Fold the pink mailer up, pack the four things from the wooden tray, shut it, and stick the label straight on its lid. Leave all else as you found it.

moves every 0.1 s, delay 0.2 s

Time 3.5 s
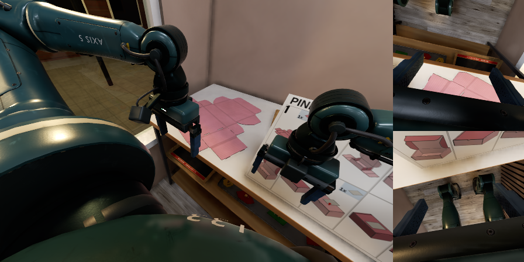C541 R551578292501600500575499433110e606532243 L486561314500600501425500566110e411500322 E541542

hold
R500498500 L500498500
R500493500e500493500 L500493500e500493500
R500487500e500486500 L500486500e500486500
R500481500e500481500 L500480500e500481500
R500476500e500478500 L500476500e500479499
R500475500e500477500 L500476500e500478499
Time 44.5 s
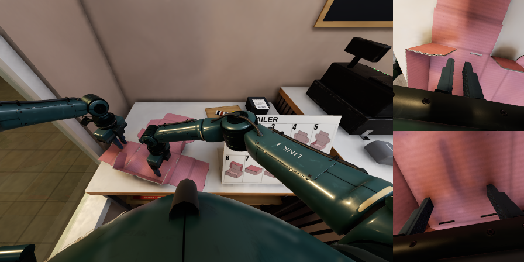C546 R459638331501600501529499596090e525556310 L415614346501600504530496595025e380532283 E496547

L509503531505501498540
L509503532505501498540e514503515
L508504531505501498540e515503514
L508507530506501498540e514506513
L507510527505501498540
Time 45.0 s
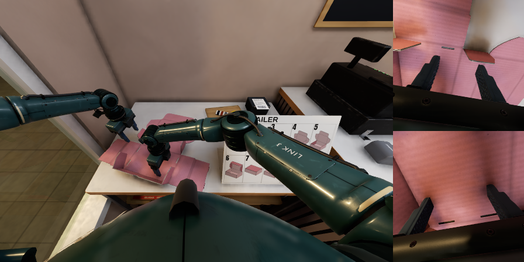C546 R459639331501600501529499596090e525556310 L420616363505599515532485593074e387534291 E496547

L505514521504501498500
L503518515504501499500
L501521509503500499500
L501522504502500499500
L499524502
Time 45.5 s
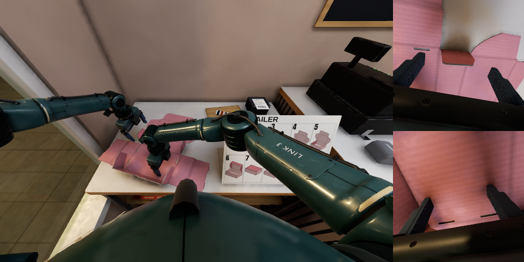C546 R459638331501600501529499596090e525556310 L423622371507598521533478592110e393540296 E496547

L499523501501500500500
L499520501
L498516498
L497509493499500500500e497499498
L495502488498500500500
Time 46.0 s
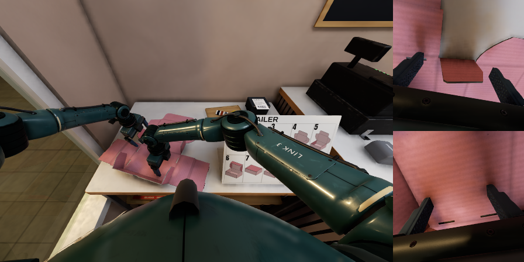C546 R459638331501600501529499596090e525556310 L423632370508597523533476591110e394546296 E496547

L495494488497500501500
L494489488495500502500
L494486488492500502500
L493485485490500503500
L492486482487500504500
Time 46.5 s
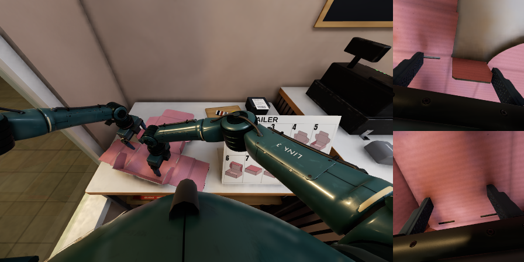C546 R459639331501600501529499596090e525556309 L420627364505599515534484593110e391541294 E496547

L491487479484500505500
L491489476483500506500
L490492474483500506500e504490503
L490496472485500505500
L490502473488500504500
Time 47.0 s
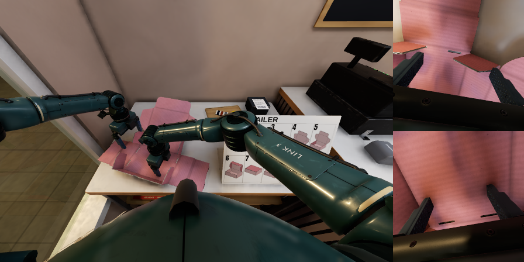C546 R459639331500600501529499596090e525557309 L417618354497600493534507594110e391536295 E496547

L490508474491500502500
L491512478496500501500
L494515486502500499500
L497515494505500497486
L499514500504500498500
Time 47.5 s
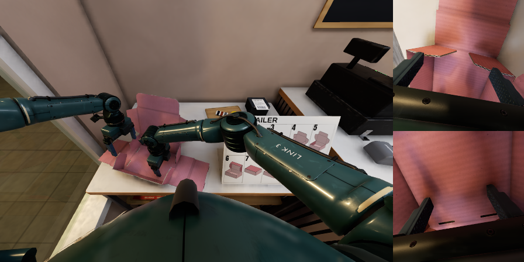C546 R459639331500600501529499596090e525557310 L414619343496599490533511594108e385535289 E496547

L500511504502500499479
L501510505501500499500
L501511505502500498482
L501512505503500498500
L502511504503500498500
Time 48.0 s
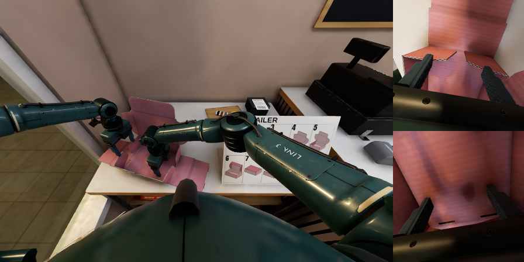C546 R459639331500600501529499596090e525557309 L415622345499600498534502594069e383536287 E496547

L505511501502499499500
L508511498499498500500
L509512497498498500500
L508512497498498499500e504500505
L508512496e504500504
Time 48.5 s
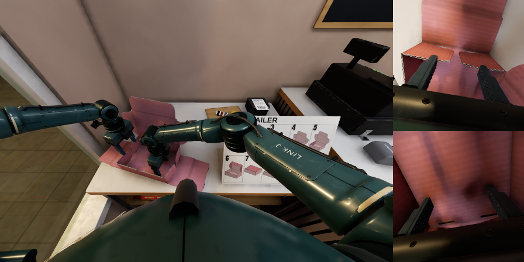C546 R459639331500600501529499596090e525557310 L418622345500600502531498595068e383536287 E496547

L506513497498499500500
L503516498498499500500
L500518498
L498518498
hold
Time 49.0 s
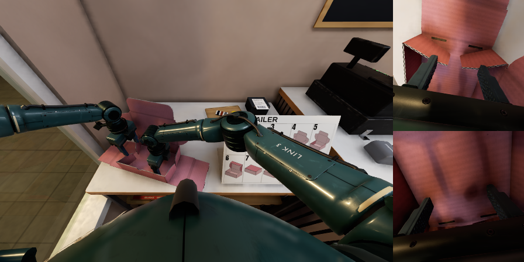C546 R459639331500600501529499596090e525557310 L421622345500600503530497595067e383535288 E496547

hold
R502501499
R502485498
R501467499
R501457499
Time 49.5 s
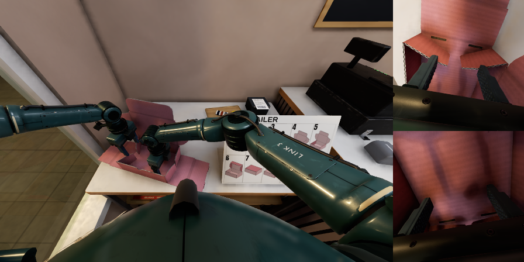C546 R460634329500600500529500596090e527555311 L421622344501600503530497595067e383534287 E496547

R504457498500501500500e515471510
R511461495499503500460e517471511
R526475489499508499460
R541490484499514499460
R547499483499521500460
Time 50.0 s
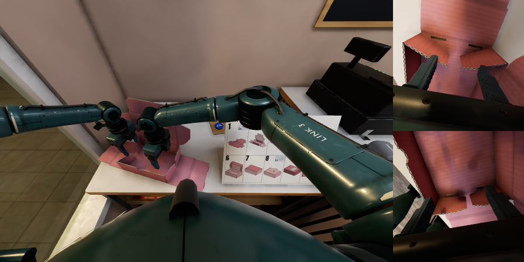C546 R469614325500600501537499593071e538540317 L421621344501600503530497595067e383534287 E496547

R545503484499526500460
R538505487499530499460
R532506490499532499460e529498499
R526507493499532499460e524500498
R522507494499532499500e520501498
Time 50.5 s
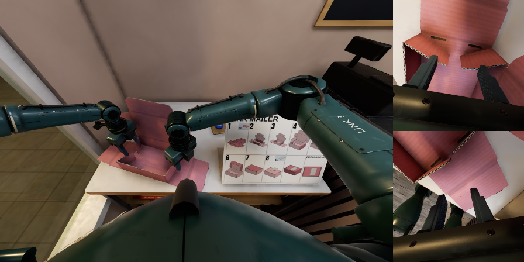C546 R490615317500600501579500562026e560539319 L421622344501600503530497595067e383535287 E496547

R520507494499533499500
R518506496499532500500
R517506497499532500500
R518506496499532499500
R518506496499532499500
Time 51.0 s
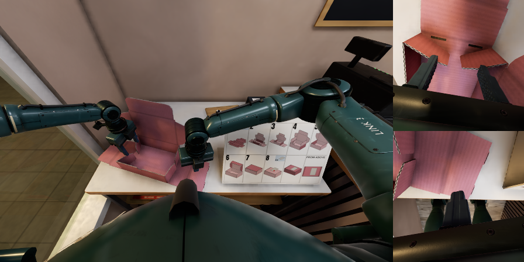C546 R501617313500600500600500505000e571540317 L421621344501600503530497595067e383534287 E496547

R516505496499529500500e516501495
R509504499500518500500e509500497
hold
hold
R499501502
